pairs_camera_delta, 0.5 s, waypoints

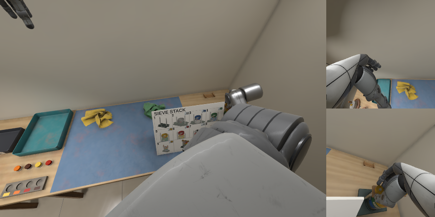R 420 -29 786, 0 63 78, 30 -74 60, 26, tips 15 30 134, 25 72 135, 6 71 135, -12 68 132. L -395 -266 353, 0 62 78, 69 57 -45, 104, tips 9 10 133, 25 -112 135, 6 -113 135, -11 -113 131. Base. Head -43 52. Camera 783, 0 -62 -79

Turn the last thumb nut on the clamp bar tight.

R: position x=+1 y=+0 z=-1 rotation rx=+0.3 ry=-40.4 rz=-49.9 grip=+4 thumb thumb_x=+0 thumb_y=-2 thumb_z=+1 index index_x=+0 index_y=+1 index_z=+0 middle middle_x=+0 middle_y=+2 middle_z=+0 ring ring_x=+0 ring_y=+7 ring_z=+0 | L: position x=+0 y=+0 z=+1 | base forward=+0 left=+0 turn_left=+0.0
